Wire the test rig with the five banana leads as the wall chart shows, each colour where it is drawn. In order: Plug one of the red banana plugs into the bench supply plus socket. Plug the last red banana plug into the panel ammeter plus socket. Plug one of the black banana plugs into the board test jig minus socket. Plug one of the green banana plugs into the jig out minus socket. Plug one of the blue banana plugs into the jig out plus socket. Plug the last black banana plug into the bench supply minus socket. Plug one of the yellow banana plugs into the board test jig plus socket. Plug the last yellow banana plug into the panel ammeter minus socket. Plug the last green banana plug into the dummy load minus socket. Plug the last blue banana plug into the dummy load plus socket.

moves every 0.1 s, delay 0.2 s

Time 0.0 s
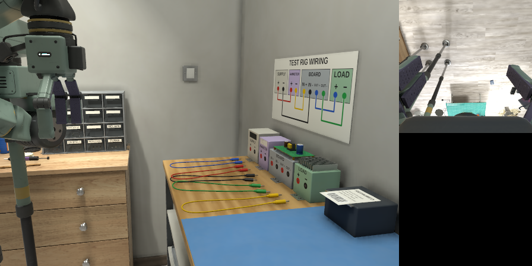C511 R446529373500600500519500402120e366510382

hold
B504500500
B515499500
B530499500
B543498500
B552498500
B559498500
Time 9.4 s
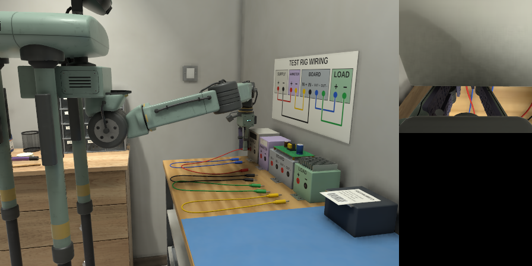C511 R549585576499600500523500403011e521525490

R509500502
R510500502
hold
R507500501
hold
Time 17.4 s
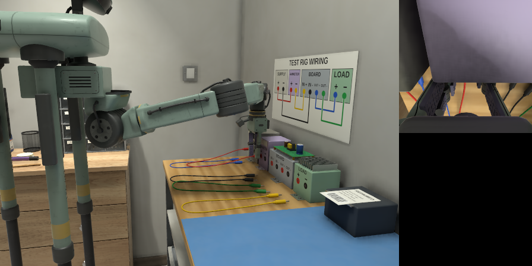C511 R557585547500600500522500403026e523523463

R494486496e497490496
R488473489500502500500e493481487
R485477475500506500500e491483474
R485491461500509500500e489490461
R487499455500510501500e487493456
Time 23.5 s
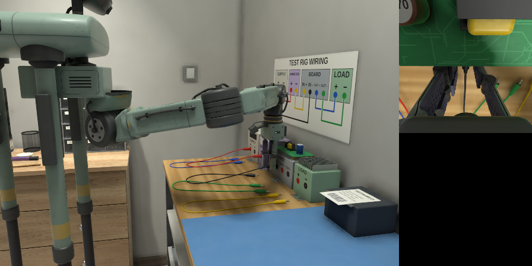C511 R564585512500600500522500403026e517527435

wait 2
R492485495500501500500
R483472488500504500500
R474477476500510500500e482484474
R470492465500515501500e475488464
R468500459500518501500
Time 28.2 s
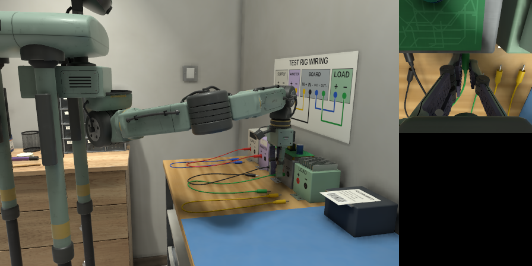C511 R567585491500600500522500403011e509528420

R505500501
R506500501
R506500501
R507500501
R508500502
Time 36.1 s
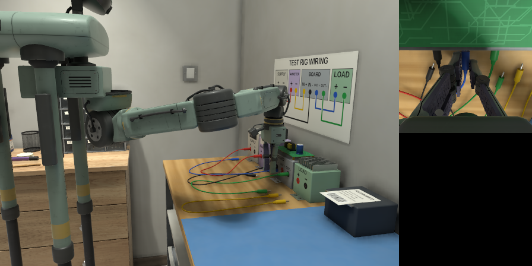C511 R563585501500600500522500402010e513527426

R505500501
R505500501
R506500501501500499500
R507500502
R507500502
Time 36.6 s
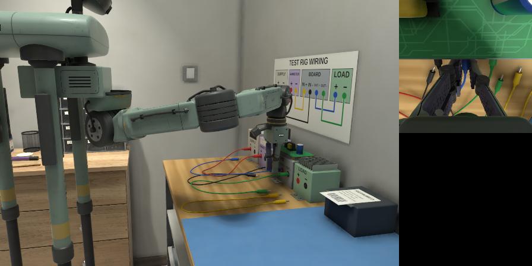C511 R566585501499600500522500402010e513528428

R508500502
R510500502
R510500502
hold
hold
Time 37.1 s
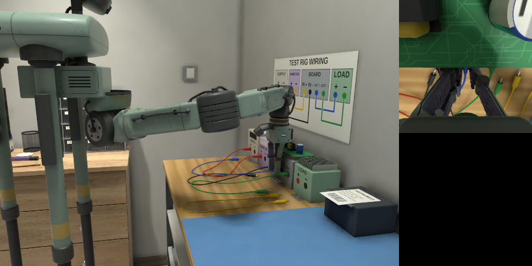C511 R567585502498600500522500402010e514528429

R503500501
R500500500500500498515
hold
hold
hold
hold
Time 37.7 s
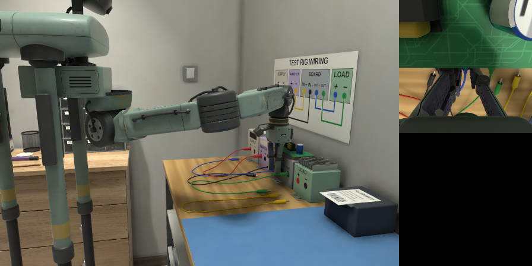C511 R567585502500600500522500402022e514528429

hold
hold
hold
R493486501e496489498
R485473503500501500500e493482496
R480477510500507500500e495485499
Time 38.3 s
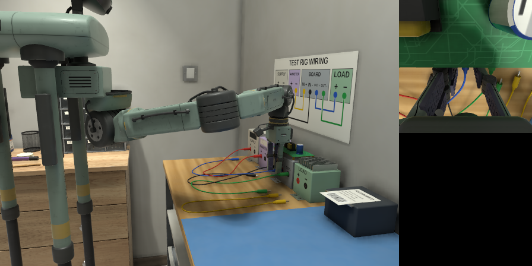C511 R565581502500600500522500402026e513526428

R477491517500513500500e499490503
R475499523500516500500e501492506
R473500525500517500500e502492508
R472500526500516501500e503493510
R474501524500515501500e503493510
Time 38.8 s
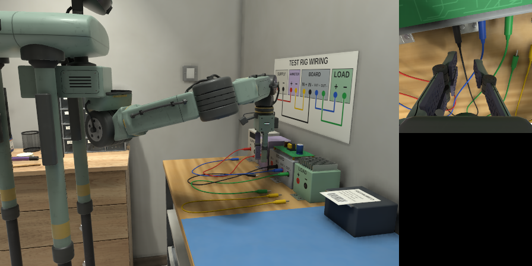C511 R552577512501600500497500400026e512520430

R484501515501510500500
hold
hold
hold
hold
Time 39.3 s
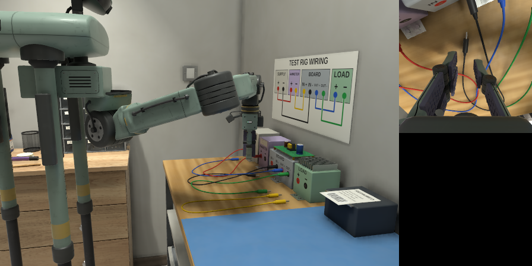C511 R546577517501600501485501401026e513518432

hold
R501516500499504501500
R502531501499508501500
R502535501500506500500
R500529501e503511500
R499521500e502508500
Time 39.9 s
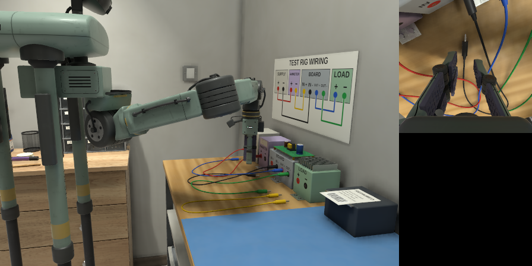C511 R547586517500600500478500402026e515523433

R500515500500500500474e501506499
R500509500
R500504500
hold
hold
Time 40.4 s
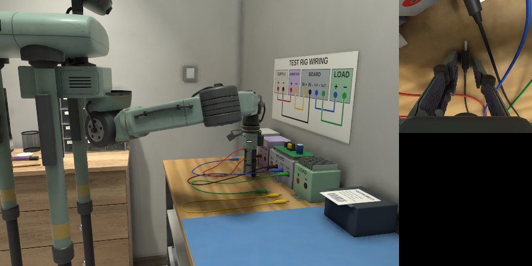C511 R547595517500600500477500403018e516526433

hold
hold
hold
R500482500
R500464501
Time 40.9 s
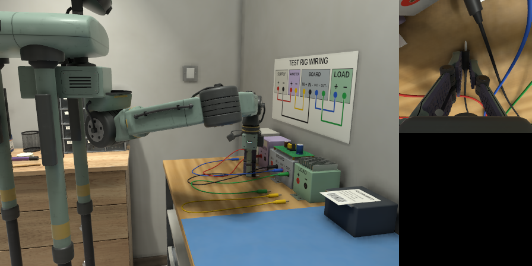C511 R547595517500600500477500403011e516526433

R499458506500499500500e497479507
R499463514500497500500e501482514
R499477530500492500500e509490528
R499489544500487500500e514497538
R498497551500484500500e515501544
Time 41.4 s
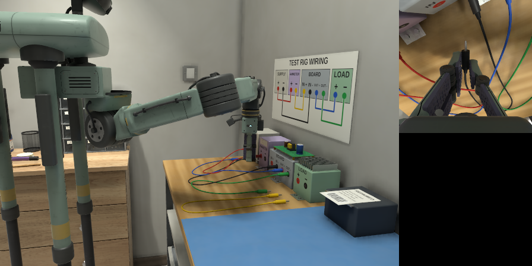C511 R546578522500600500481500402011e516518439

R498500551500485500500e513504545
R498501551500485499500e511506547
R498501550501485499500e508506546
R501505545501487499500e505506541
R503511538501489500500e504509536
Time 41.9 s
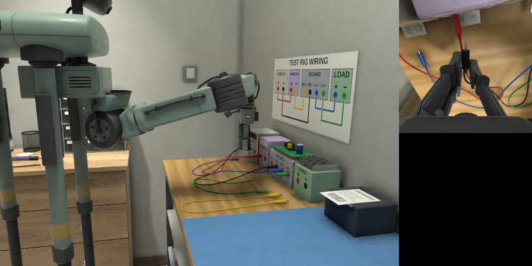C511 R545576552500600499512499401011e522520464

R506519523501494500500
R509523509
R508516501
R505505500
hold
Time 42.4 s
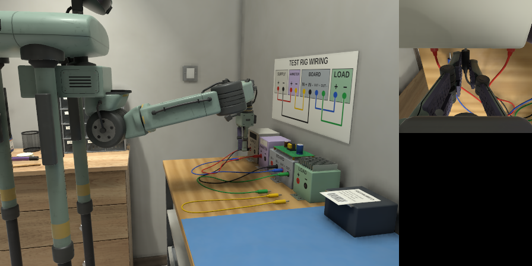C511 R547584563499600500522500402011e524526475

R500500500
hold
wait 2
R502500501
R504500501
R505500501
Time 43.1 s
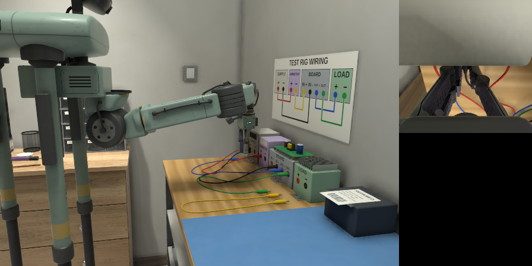C511 R548585563500600500522500402011e524526476

R505500501
R505500501
R505500501
R506500501500500499500
R507500501
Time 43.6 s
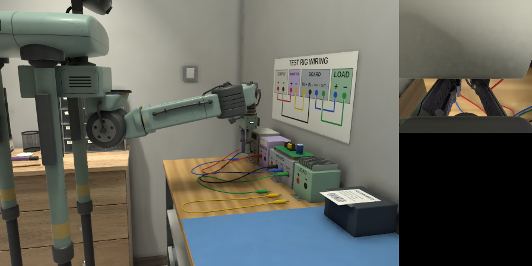C511 R550585563499600500522500402011e524527477

R508500502
R508500502500500499500
R510500502
R511500502
hold
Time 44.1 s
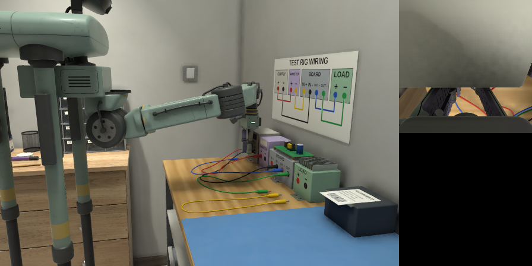C511 R552585564498600499522499402011e524527479

hold
hold
R503500501
R501500500501500498515
R500500500
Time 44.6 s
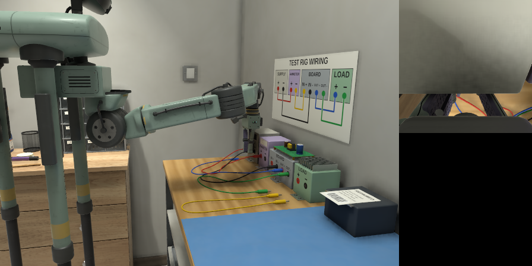C511 R553585564499600499522500402011e524527479

hold
hold
R500499500
hold
hold
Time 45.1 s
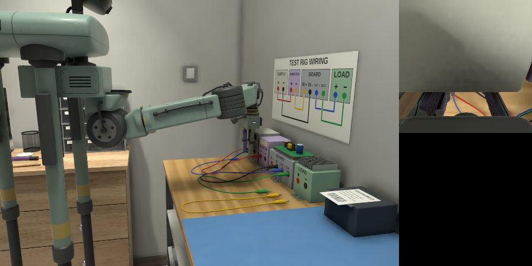C511 R553585564500600500522500402026e524527478

hold
R495485493e498488493
R491472484e496480483
R493477468e497485468
R499492455e497494456
R503499447e495498449
R503500448e493499453
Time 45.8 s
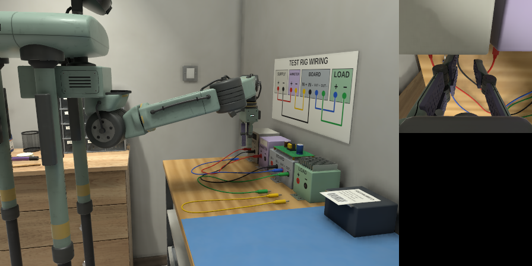C511 R550577554501600500522500402026e523521465

R503500446e490499452
R503501448e488500455
R503502447e485501455
R503501446e483502457
R503500448e481502459
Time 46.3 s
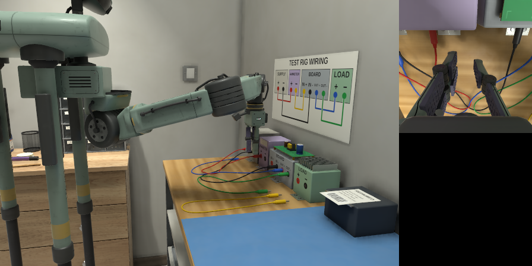C511 R552577526501600500522500402026e517521439

R503500449e480502462
R503500447e478503463
R503500448e477503466
R502501448e476503468
R503501447e475504469
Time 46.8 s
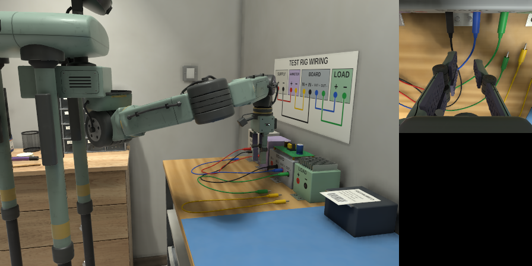C511 R554577494500600501522500402026e506522418

R503501447e475504472
R503500451e477505476
R501500469e485502486
hold
hold
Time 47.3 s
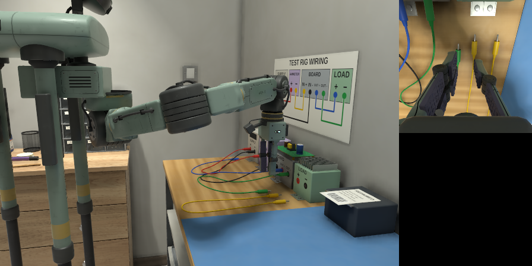C511 R556577470500600501522500402026e494525404

hold
R501516501
R502531501500499500500
R502535501
R501529500e502512499
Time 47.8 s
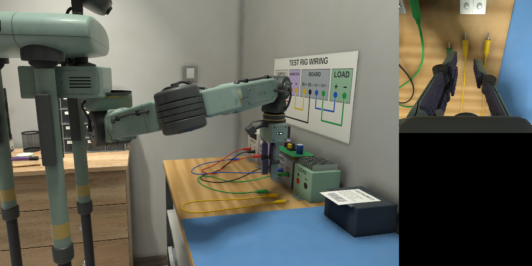C511 R556584470500600500523500403026e494528404

R499522500
R499515500500500500474
R500508500
R500504500
hold
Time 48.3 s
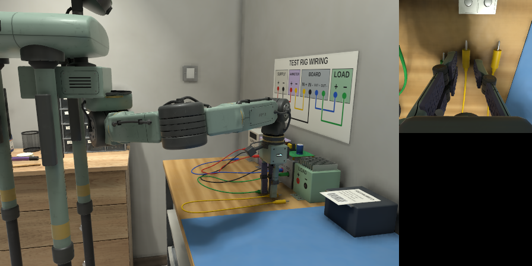C511 R556594470500600500523500403022e495533403

hold
R500481500
R500462501e499481503
R500456509e503477508
R499463520e509479514
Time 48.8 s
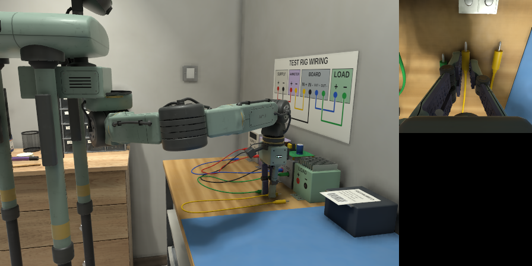C511 R557589470500600500523500403011e495530404

R499478536e517486521
R499491549e524491528
R498499556e527495532
R498501554e526496534
R498501555500501499500e525497536
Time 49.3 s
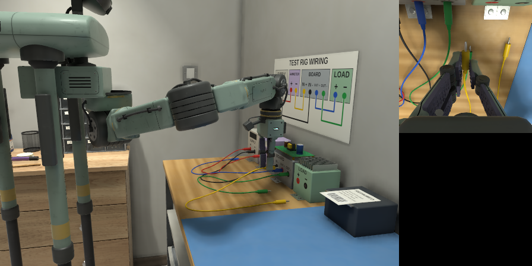C511 R555576490500600500523500403011e504522416

R498501553e523499537
R500504550e521501537
R502509544e518503535
R507518529e513508524
R510524513501500500500e508513511
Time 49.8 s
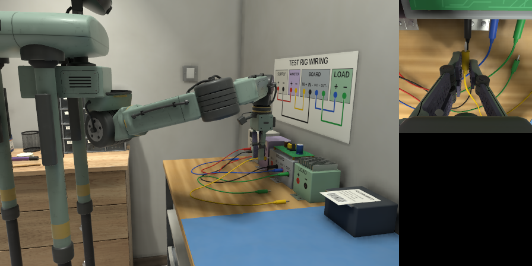C511 R555578515500600499522499402011e516522436

R507517503
R504506500
hold
hold
hold
